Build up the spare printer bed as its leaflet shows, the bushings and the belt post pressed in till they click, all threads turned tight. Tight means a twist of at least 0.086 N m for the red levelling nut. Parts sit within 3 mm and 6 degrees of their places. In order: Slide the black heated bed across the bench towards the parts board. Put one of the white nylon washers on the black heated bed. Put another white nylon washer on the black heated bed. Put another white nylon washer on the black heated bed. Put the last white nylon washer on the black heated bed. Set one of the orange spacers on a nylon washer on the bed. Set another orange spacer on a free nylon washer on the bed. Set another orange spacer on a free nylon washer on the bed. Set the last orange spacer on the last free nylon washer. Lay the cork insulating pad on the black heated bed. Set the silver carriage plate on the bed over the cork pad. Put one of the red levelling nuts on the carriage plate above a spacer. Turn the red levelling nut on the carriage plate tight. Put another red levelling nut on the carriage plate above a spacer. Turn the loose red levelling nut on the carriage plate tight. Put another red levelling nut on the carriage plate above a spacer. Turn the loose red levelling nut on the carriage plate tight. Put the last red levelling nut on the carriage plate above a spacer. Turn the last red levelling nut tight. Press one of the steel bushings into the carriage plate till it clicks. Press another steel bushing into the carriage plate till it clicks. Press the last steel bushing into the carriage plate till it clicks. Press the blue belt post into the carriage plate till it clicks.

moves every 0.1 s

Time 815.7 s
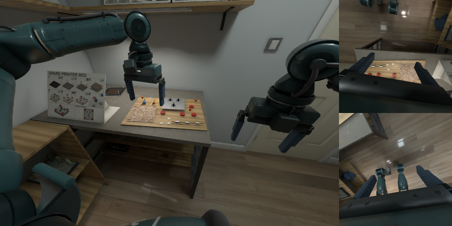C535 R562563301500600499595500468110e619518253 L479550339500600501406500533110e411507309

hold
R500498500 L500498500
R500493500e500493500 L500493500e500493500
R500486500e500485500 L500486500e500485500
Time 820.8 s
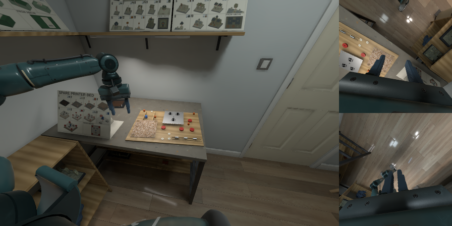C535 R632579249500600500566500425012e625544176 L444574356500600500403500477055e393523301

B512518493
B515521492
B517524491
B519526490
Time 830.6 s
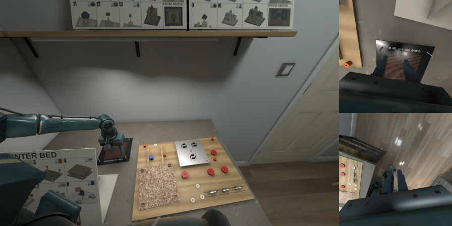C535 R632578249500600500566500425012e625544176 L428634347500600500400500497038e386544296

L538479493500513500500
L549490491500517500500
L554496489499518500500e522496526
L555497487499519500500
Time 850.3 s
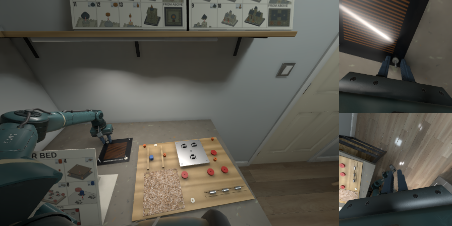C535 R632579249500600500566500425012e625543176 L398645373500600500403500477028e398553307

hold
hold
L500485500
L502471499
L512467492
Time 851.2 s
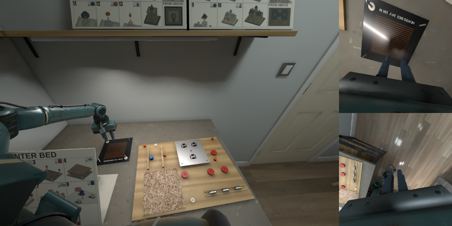C535 R632578249500600500566500425012e625543176 L413630364499600501403500477028e389544299

L546498470
L547499470
L547498471500501499500
L547499471
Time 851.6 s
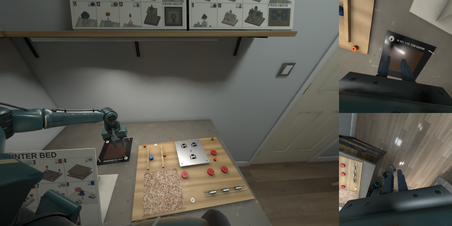C535 R632579249500600500566500425012e625543176 L432629351500600501403500477028e388543299

L547499471499501500500
L546499471e513498515
L546499471
L547499471
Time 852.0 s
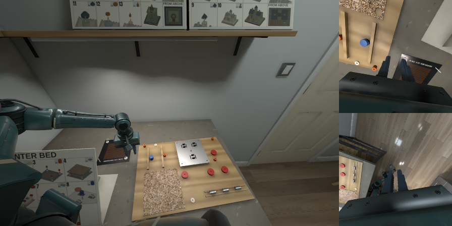C535 R632578249500600500566500425012e625543176 L452629339499600500402499478028e393543304

L546500471
L547500470
L546501471500501500500e531503523
L546501471e535504523
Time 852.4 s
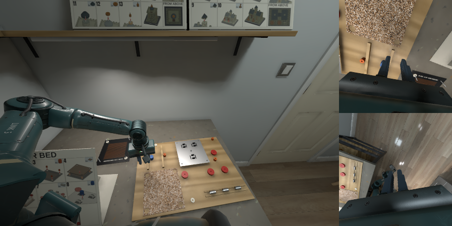C535 R632578249500600500566500425012e625543176 L472629326499600500402499479028e405545314

L547501471e538506522
L547501471e541509520
L547501471e546510518
L546502471500501499500e548508515
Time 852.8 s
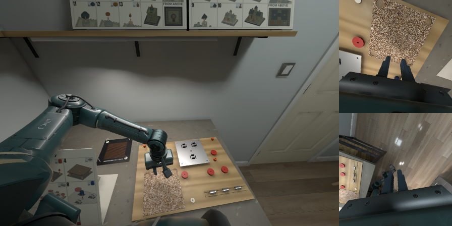C535 R632579249500600500566500425012e625543176 L492629314499600500402499479028e423548323

L546503471
L546504471
L546505472
L544505473
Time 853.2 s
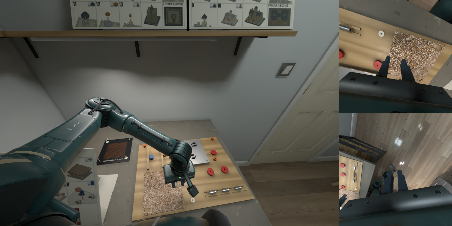C535 R632578249500600500566500425012e625543176 L512631302500600500402500480028e445553326

L539506475500501500500e545510497
L530504481e535506496
L519503488e522504496
L509501494
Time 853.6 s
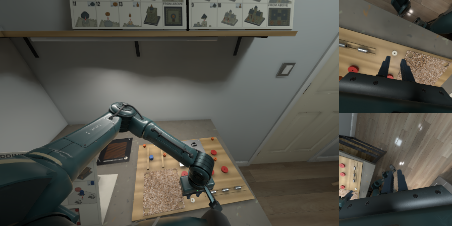C535 R632579249500600500566500425012e625543176 L525633294499600500402499480028e460557325

hold
hold
L500500500
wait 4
L500510500
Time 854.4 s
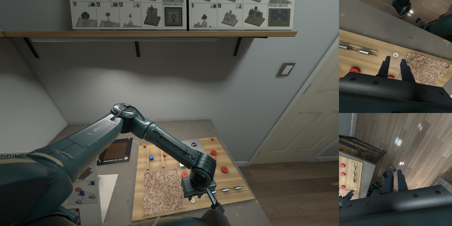C535 R632579249500600500566500425012e625543176 L526633293500600500402500480028e461557324

L500520500
L500523500
L500519501
L499514500
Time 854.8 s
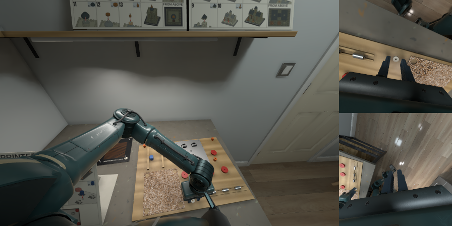C535 R632579249500600500566500425012e625543176 L526642293499600500402500480028e462562323

L500509500
L500505500
L500503500
hold
hold
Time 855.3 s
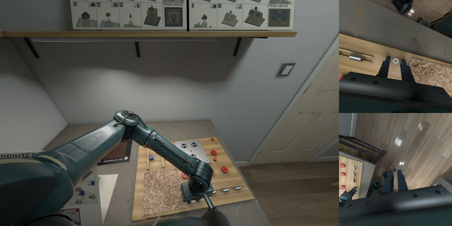C535 R632579249500600500566500425012e625543176 L526644293500600500402500480028e462563323

L500502500500500500481
L500501500
hold
hold
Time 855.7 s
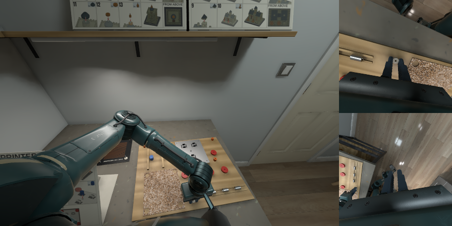C535 R632579249500600500566500425012e625543176 L526644293500600500402500480015e461563323

hold
L499487500
L498474502e497482506
L491469513
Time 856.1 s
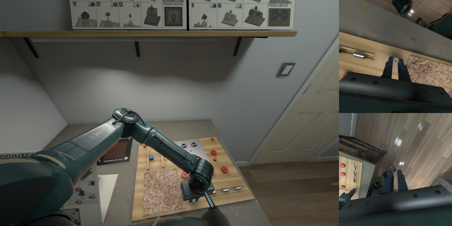C535 R632579249500600500566500425012e625543176 L525638293500600500402500480015e461560324

L481474525
L473484534499501500500
L469492539
L467497541500501501500
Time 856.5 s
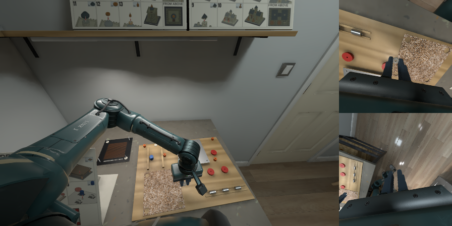C535 R632578249500600500566500425012e625543176 L515630306500600500402500481015e446553326

L467498542500502501500e462489498
L467498542e465487497
L467498542500501500500
L467498541501501500500
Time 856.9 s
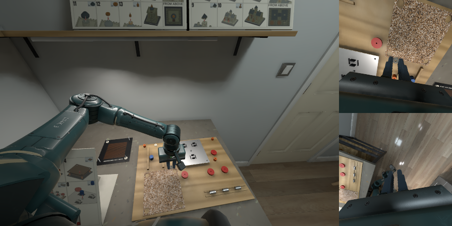C535 R632578249500600500566500425012e625543176 L501629324500600500401500484015e431548325

L467497541501501500500
L467499541500501500500
L467499542500501500500
L467500541500501500500e484495494
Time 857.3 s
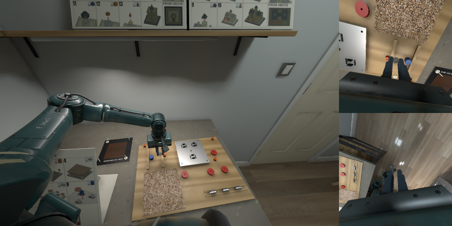C535 R632578249500600500566500425012e625543176 L487628342500600500401500485015e419547321

L467500541500502500500
L468500541
L467500542
L467502541501501501500
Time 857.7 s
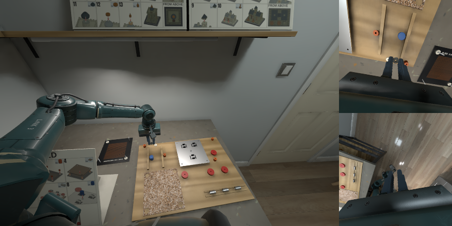C535 R632579249500600500566500425012e625543176 L473629359501600499401500487015e415547319

L467503541501502501500
L470505539
L473507534500501500500e509505504
L480507525
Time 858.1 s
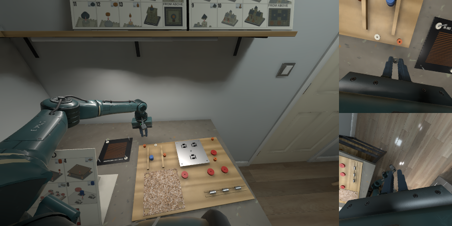C535 R632578249500600500566500425012e625543176 L459631375500600499401500489015e417549320

L487504517
L494502508
hold
hold
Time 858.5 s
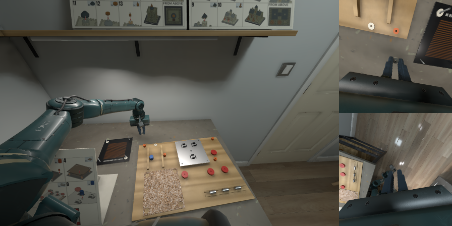C535 R632578249500600500566500425012e625543176 L456632380500600500401500489015e419550321

L500500500
hold
B498504500
B494512501
B490521501
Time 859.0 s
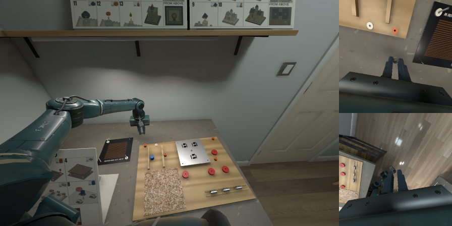C535 R632578249500600500566500425012e625543176 L456631380500600500401499489015e418550321

B488527501
B486530501
B486530501
B487527501
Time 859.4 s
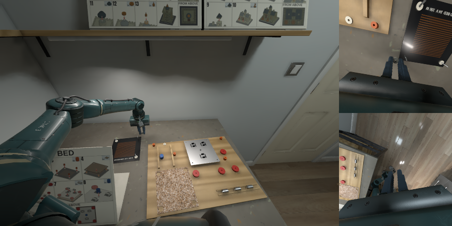C535 R632578249500600500566500425012e625543176 L456632380500600500401500489015e419550321

B491521501
B494513501
hold
hold
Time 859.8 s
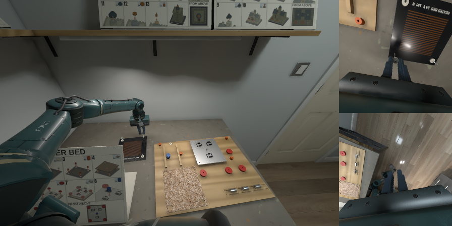C535 R632578249501600500566499425012e626543176 L456632380500600500401500489015e419550321

hold
hold
hold
hold
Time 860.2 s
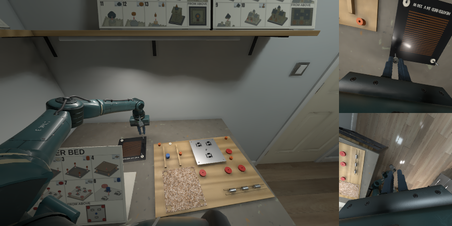C535 R632578249500600500566500425012e626543176 L456632380500600500401500489015e419550321

hold
hold
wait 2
L500506500
L500511501
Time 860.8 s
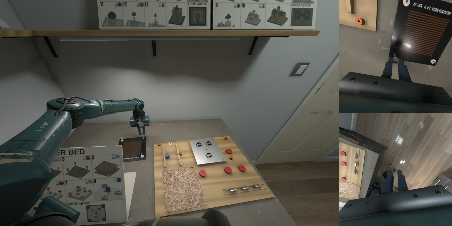C535 R632578249500600500566500425012e625543176 L456633380500600500401500489015e419550321

L500511501
L500508500
L500506500
L500505500
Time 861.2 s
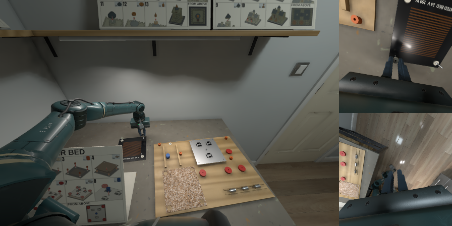C535 R632578249500600500566500425012e625543176 L456636380500600500401500489015e420552321

L500504500
hold
hold
hold
L500507500
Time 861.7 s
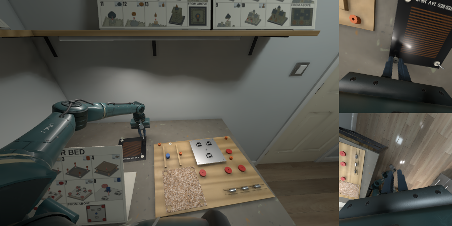C535 R632578249500600500566500425012e625543176 L456637380500600500401500489015e421553321

L500515500
L500518500
L500514500
L500508500
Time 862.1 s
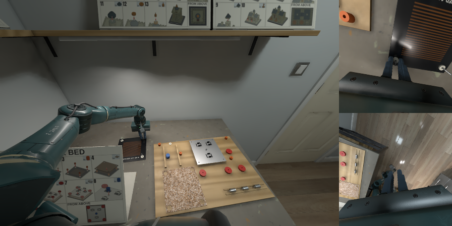C535 R632578249500600500566500425012e625543176 L456643380500600500401500489015e423556321

hold
hold
hold
L500500500500500500514
hold
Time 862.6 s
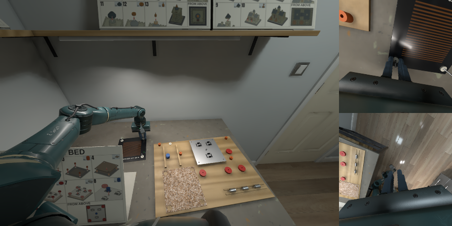C535 R632578249500600500566500425012e625543176 L456644380500600500401500489015e423557321

hold
hold
hold
hold
L500485500
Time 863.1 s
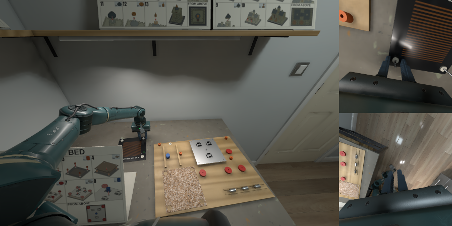C535 R632578249500600500566500425012e625543176 L456644380500600500401500489029e423557321

L502470500500499500500
L510465498500495500500e493480501
L520472494500490500500e500482503
L530483492500485500500
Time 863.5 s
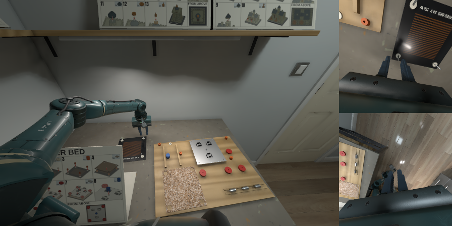C535 R632578249500600500566500425012e625543176 L460632379500600500402500482029e420550321

L536492491500482500500
L538497490500481500500
L538498490500481500500
L539500490500481500500
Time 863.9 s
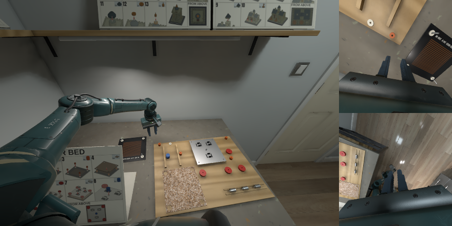C535 R632578249500600500566500425012e625543176 L476629375500600500410500456029e427549324

L539502490500481500500e525500506
L538504490500481500500
L538504491500481500500
L536505491500481500500
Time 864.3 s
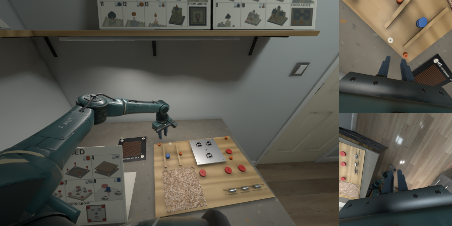C535 R632578249500600500566500425012e625543176 L492630371500600500426500433029e438550326

L533506491500483500500
L525505493500488500500
L516503496500492500500
L508501498
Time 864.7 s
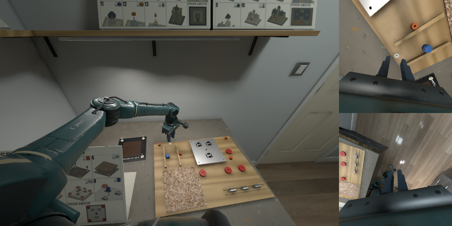C535 R632578249500600500566500425012e625543176 L503632368499600500440499420029e447552326

hold
hold
hold
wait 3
L495510500
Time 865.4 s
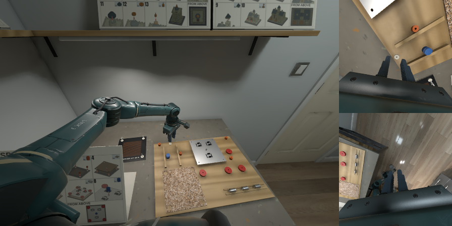C535 R632578249500600500566500425012e625543176 L504632368500600500441500419029e447552326

L492519500e497506498
L493522500e500508498
L498519501e503509497
L499516500501500500500e503508498
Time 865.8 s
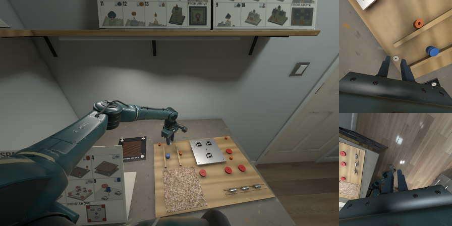C535 R632578249500600500566500425012e625543176 L502641368500600500441499419029e447556326

L500511500
hold
hold
hold
L500501499499500500480
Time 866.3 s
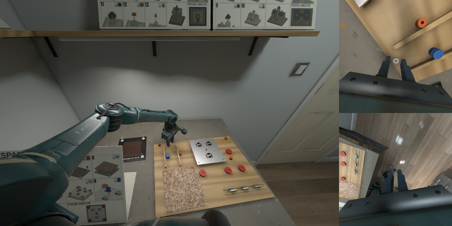C535 R632578249500600500566500425012e625543176 L501643368500600501441500419029e448557326

hold
L500500500
hold
hold
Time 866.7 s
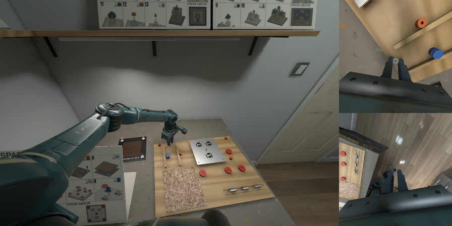C535 R632578249500600500566500425012e625543176 L502643368500600500441500419015e448557325

L500486500
L497472499500499500500
L485467495500494500500
L471474489500489500500
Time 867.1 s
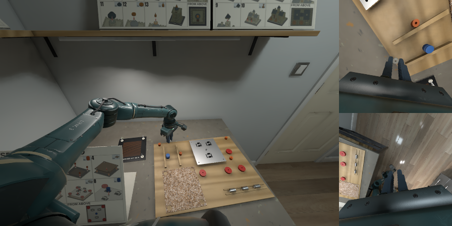C535 R632578249500600500566500425012e625543176 L499634367500600500444500417016e442552326

L458484485500485500500
L451492482500482500500e449485490
L449496481499481500500
L449497481499481500500
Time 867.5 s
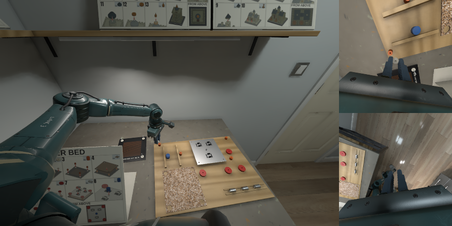C535 R632578249500600500566500425012e625543176 L480629360500600501466501406015e421546322

L449499481499482500500
L449500481500482500500
L449502481500481500500
L450502481499481500500
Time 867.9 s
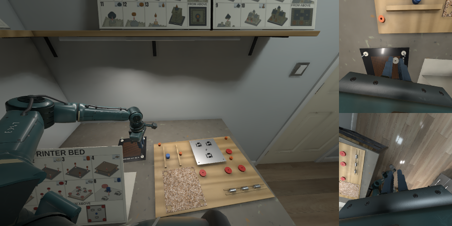C535 R632578249500600500566500425012e625543176 L458629352501600501493501400015e401544311

L449504481499481501500
L450505482500482501500
L452508482500483500500
L456509484500484500500
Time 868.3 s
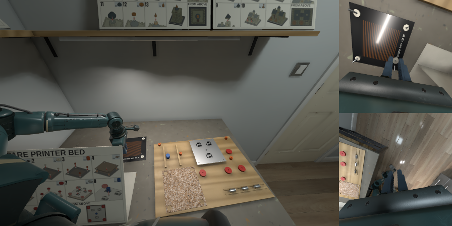C535 R632578249500600500566500425012e625543176 L437631344500600501519501402015e387544297

L467509488499488500500
L479506492499493501500
L490503496500496501500
hold
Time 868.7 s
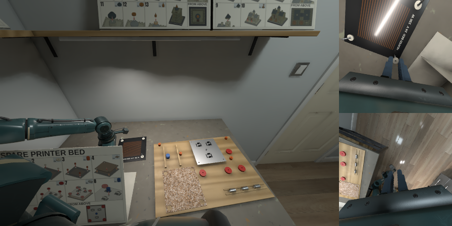C535 R632578249500600500566500425012e625543176 L427634340500600500532500405015e382544290

L500500500500500500500
hold
hold
Re501500500 Le501495502
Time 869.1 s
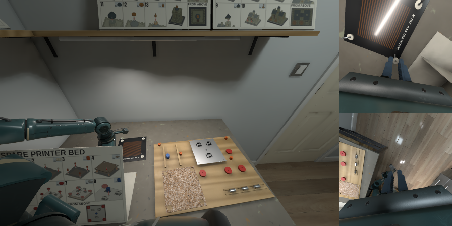C535 R632578249500600500566500425012e625543176 L427634340500600500532500405015e382544290

hold
Re501500500 Le502492504
Le502491505
Re501498499 Le503490504
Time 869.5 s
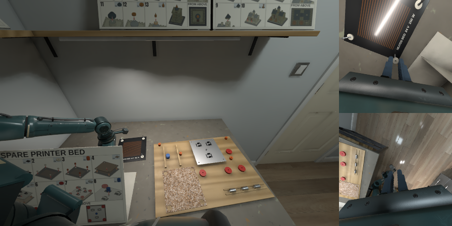C535 R632578249500600500566500425012e625543176 L427634340500600500532500405015e383541292

Le504491504
Re500503501 Le504491503
L499500500
hold
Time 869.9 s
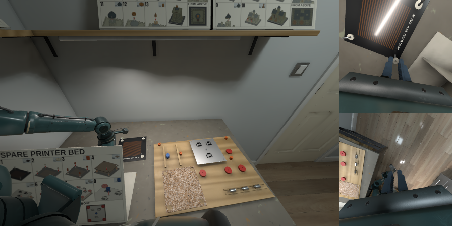C535 R632578249500600500566500425012e625543176 L427633340500600500532500405015e384537294

hold
L500500500
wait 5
L499504500
L498508500
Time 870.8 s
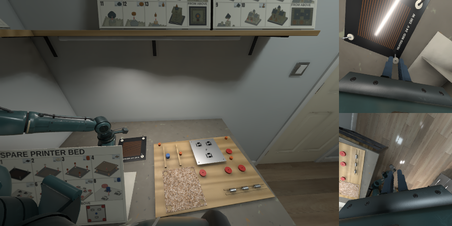C535 R632578249500600500566500425012e625543176 L426634340500600500532500405015e385538294

L499509500
L500507500
L500504500
hold
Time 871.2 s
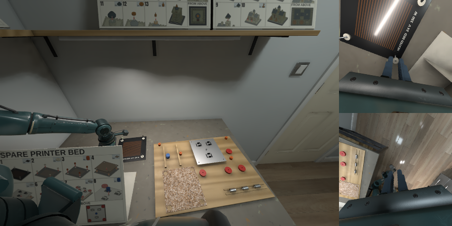C535 R632578249500600500566500425012e625543176 L426637340500600500532500405015e385538295

hold
Re499500500 L500508500e501506501
L500515500e502508504
Re500501501 L499518500e503509504
